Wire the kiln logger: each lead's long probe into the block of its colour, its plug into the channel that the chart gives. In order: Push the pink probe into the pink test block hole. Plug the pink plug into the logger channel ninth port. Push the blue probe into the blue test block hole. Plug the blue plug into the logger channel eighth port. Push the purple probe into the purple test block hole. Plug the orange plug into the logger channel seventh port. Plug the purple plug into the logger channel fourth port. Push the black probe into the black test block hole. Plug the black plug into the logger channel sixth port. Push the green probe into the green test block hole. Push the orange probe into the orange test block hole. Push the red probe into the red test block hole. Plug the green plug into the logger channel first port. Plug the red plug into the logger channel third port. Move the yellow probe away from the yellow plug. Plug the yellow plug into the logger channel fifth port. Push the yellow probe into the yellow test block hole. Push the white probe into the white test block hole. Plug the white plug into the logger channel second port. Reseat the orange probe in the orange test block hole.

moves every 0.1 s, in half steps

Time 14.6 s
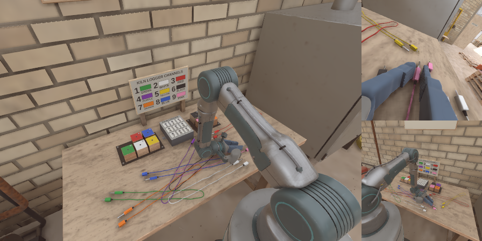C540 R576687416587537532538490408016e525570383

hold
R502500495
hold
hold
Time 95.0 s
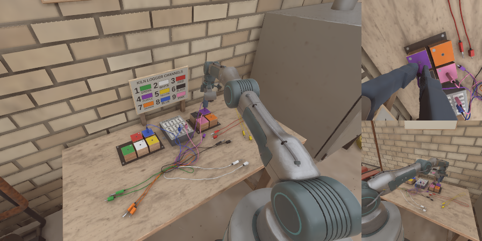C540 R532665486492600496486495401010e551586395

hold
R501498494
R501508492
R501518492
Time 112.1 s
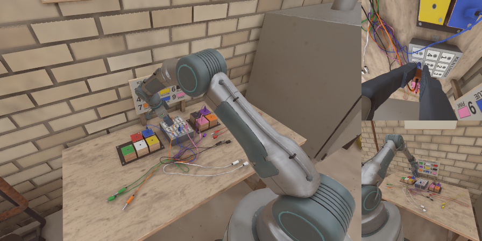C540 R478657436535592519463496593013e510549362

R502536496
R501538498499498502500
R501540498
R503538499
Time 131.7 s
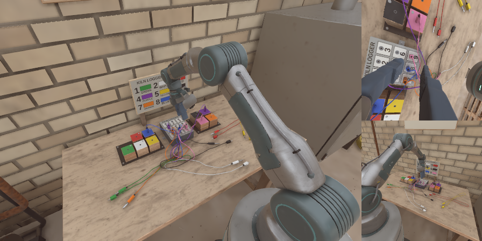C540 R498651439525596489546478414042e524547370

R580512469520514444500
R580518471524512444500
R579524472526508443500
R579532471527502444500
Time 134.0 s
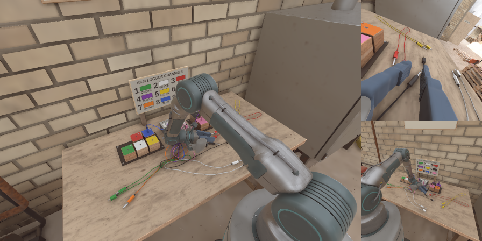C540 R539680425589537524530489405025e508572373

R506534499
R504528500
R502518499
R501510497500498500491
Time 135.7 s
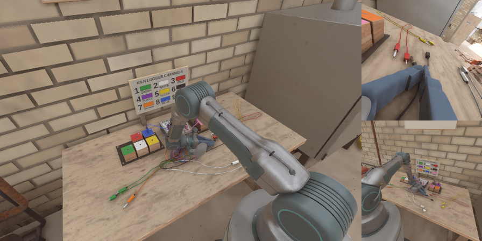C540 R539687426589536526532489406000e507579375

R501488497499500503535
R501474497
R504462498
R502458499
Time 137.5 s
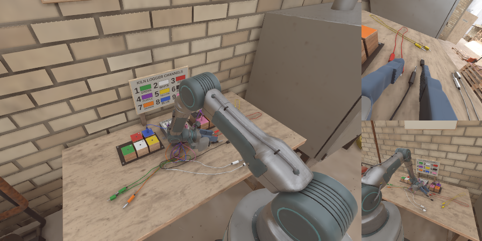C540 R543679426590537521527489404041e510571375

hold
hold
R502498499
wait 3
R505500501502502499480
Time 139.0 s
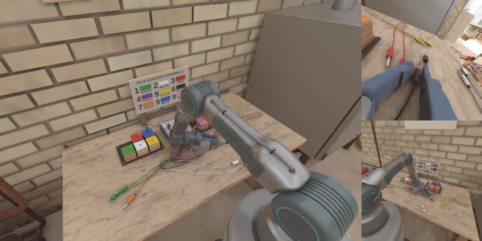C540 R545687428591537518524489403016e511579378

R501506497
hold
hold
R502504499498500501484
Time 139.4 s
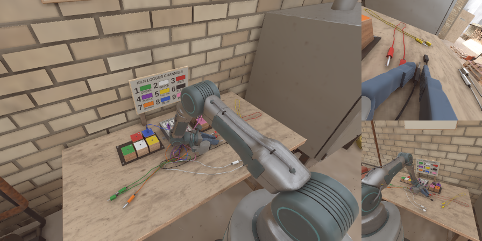C540 R545687428591537518524490403014e511580378

hold
R502502496
hold
hold
hold
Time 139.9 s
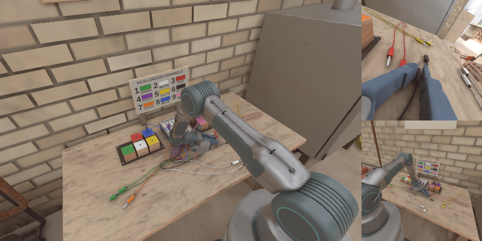C540 R545687428591537518524489403012e511580378

R502498496
R502492496
R501480497
R500464500
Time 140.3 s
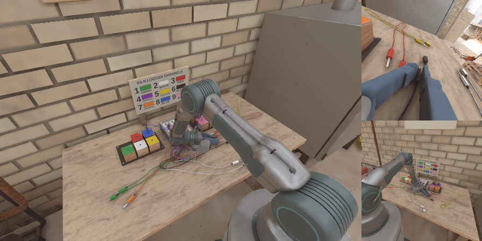C540 R545685428591537518524489403011e512578378

R499446503501502502500
R499430506500504504500
R495416513502514513500
R490408520501522524500
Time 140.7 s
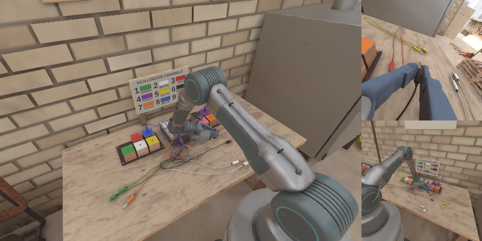C540 R544671430589543513518491402011e515567376

R485410530500530535500
R481416538495532542500
R480430544491530548500
R478442546489526551500
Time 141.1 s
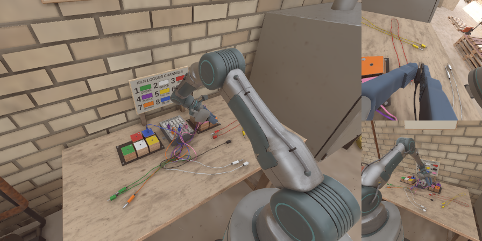C540 R540655438573569493500490401011e526553375

R475454547490520553500
R472460550490514555500
R472468550491510555500
R470474552492506557500
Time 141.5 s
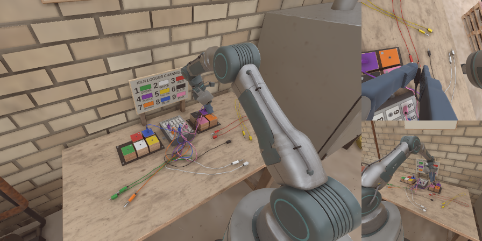C540 R535648448545587482496482402011e536550378

R469482554495502558500
R469486557497500558500
R469492557499496558500
R467496558503494559500
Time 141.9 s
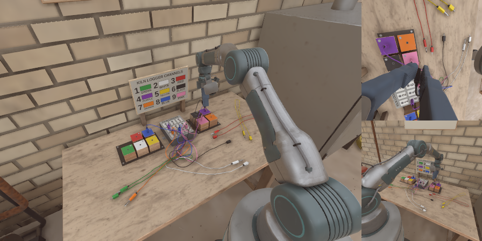C540 R528645461502598479506479402011e546555384

R466504558507490555500
R468510554509490552500
R471518548512490544500
R475522542510492534500
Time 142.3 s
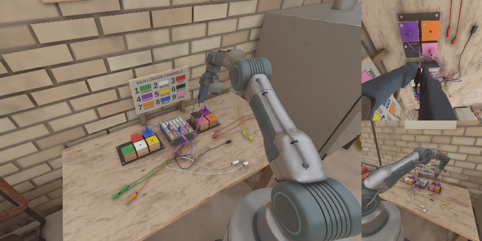C540 R523646472473595483518488402011e553565390

R480524531508496520500
R485524521504498509500
R492514510
R496508501
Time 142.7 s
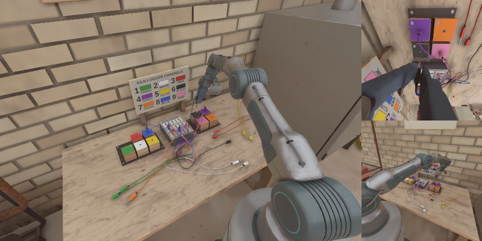C540 R519651478465593486521493403011e554575394

hold
hold
hold
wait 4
R498498491
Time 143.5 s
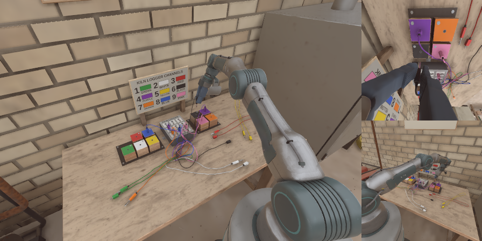C540 R519652478465593486521493403011e554576394

hold
hold
hold
hold
R503504497502500500500
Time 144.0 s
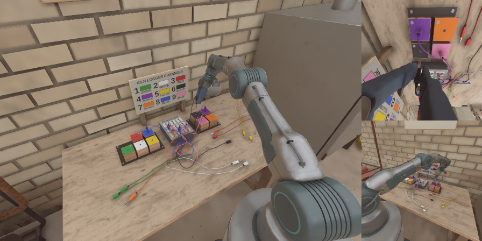C540 R519652478465593486521493403011e554575393

R503514497
R503526497
R501534496
R501534496
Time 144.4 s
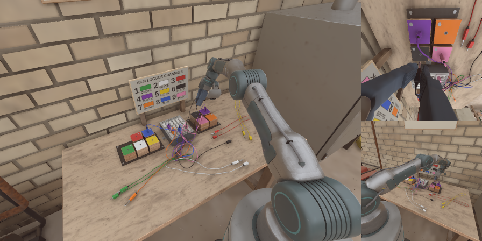C540 R520657478465593487521494402011e554577394

R499532496502500500500
R499528496
R499522496
R501518496
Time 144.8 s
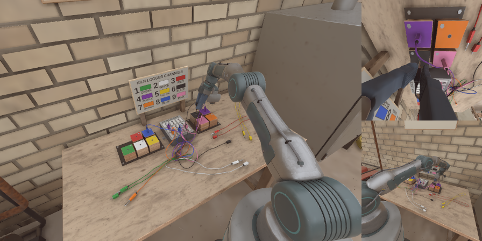C540 R520663478464593487521495402011e554579395

R501514496
R499514494
R499514494
R499516494
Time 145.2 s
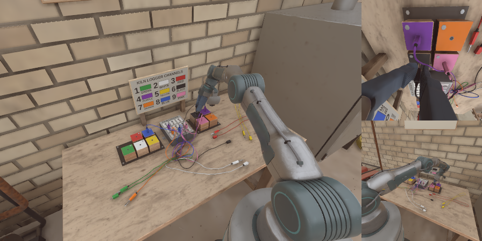C540 R520667478464593487521495402010e554581395

R501514494500500500510
R499506496500500500518
R499500496
hold
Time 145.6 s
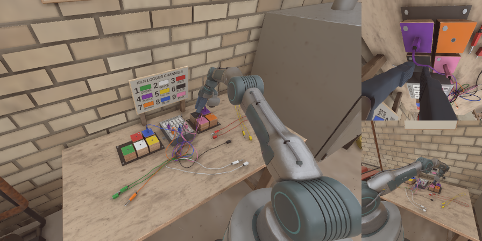C540 R520670478464593487521494402018e554583395

R499496494500500498500
R497490495503500484500
R495486495506498471500
R491482494508498463500
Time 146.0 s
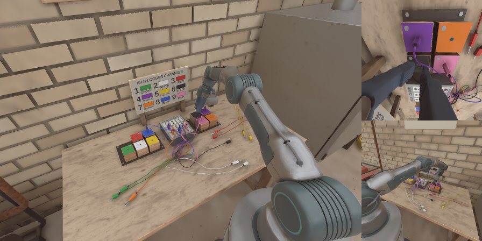C540 R519668478474596489521494402018e551580394

R494482492509498461500
R495482495510498463500
R495484495509498469500
R497490495504500482500
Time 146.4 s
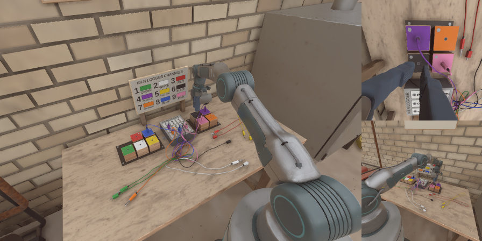C540 R518666478496600494521495402018e542577391

R499494496502500492500
hold
R499496496500500500482
R499496496
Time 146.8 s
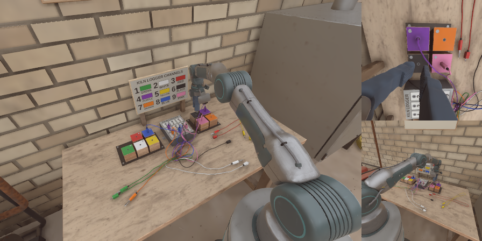C540 R518665478502600495521495402018e541577391

hold
hold
R501498494
R501506494
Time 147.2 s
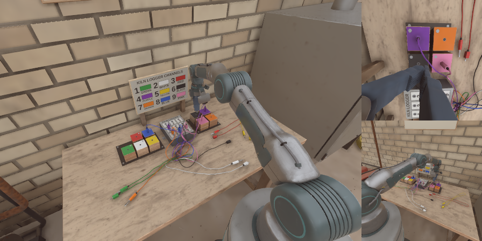C540 R518665478502600495521495402000e541577391

R500516492
R500524492
R500526490
R502526490
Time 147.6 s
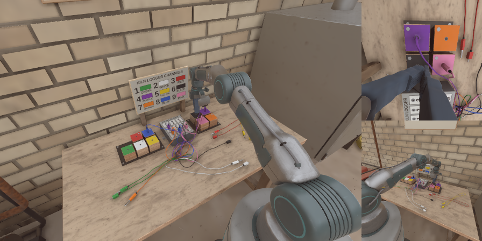C540 R518669477501600495521495402000e541578391

R502524492
R502520492
R499514494
R499506496
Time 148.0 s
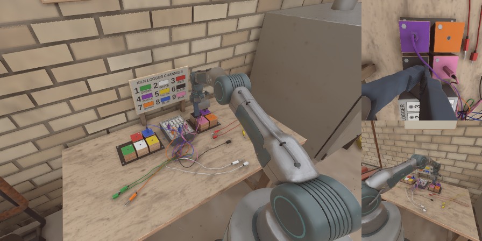C540 R518675476501600495521495402000e541579392

hold
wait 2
R501496496500500500519
hold
R499498496
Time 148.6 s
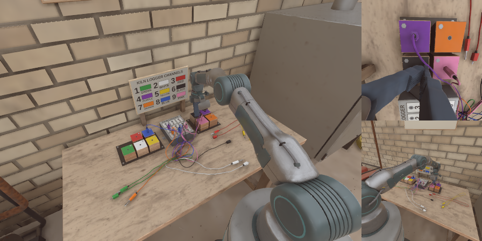C540 R518675476501600495521495402000e541580392

hold
hold
hold
R501494494500500500521
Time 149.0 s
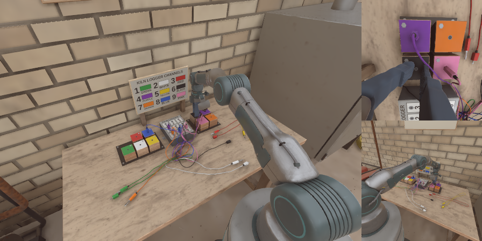C540 R518676476501600495521495402019e541580392

R501488494
R501474496
R499460498
R499446498
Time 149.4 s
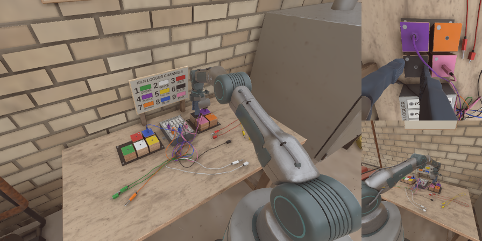C540 R518671476501600495521495402040e541577391

R499440494
R499442494
R499452496
R501466496
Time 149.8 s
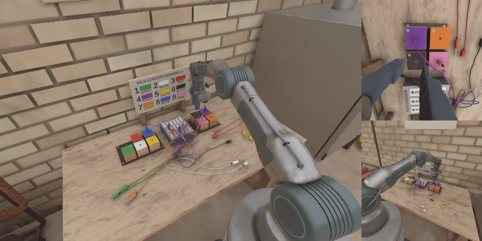C540 R518662476501600495521495402040e541572390

R501478496
R501488496
R499494496
hold
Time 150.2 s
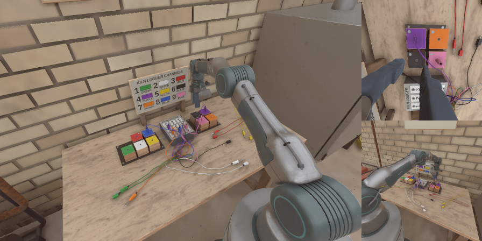C540 R518658476501600495521494402040e541571390

hold
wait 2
R499494496500500500496
R499488496
R496482493502496499500
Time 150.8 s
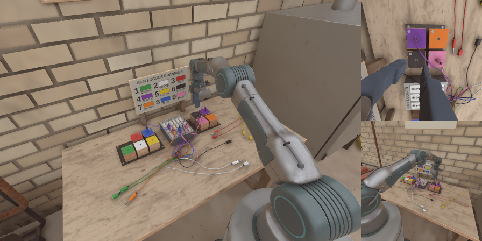C540 R518657476501600494521494402036e541571389

R493476488505492497500
R489476485507486496500
R488478482508480494500
R483482480509474492500
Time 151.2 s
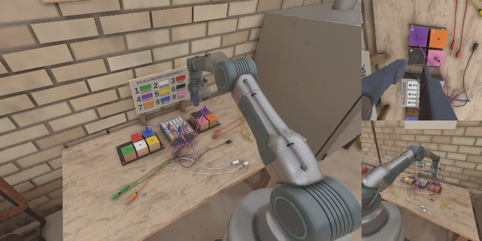C540 R515653473505600500532498405036e540563386

R478482476511470493500
R474484473512466492500
R470484469513462490500
R467490467513456489500
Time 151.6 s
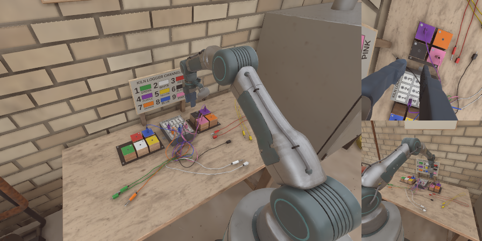C540 R510651468510599510555503416036e536553380

R465494465514452488500
R464496464514450488500
R465498464513450488500
R464504466511450489500
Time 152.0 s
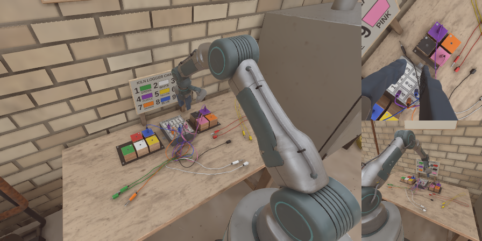C540 R502651462513596524581504442036e531543371

R466510468511452491500
R472514473509456492500
R477514478507464492500
R484518483502476495500
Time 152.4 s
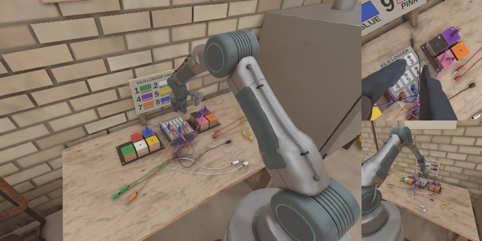C540 R497654457511594533595501468036e528539367

R489520487501486497500
R495516491
R499508496
hold
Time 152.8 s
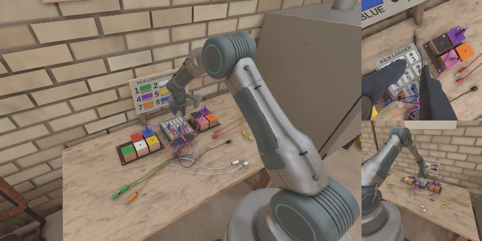C540 R495657456510594533596500472036e527540367

hold
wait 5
R502498499
hold
R502498499
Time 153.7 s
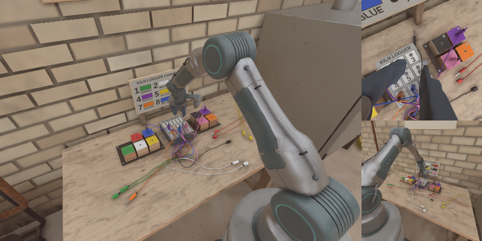C540 R496657456510594533596500472036e527540367

hold
hold
R504502501500496500486
R507510504500490500500
R512522507500484500500
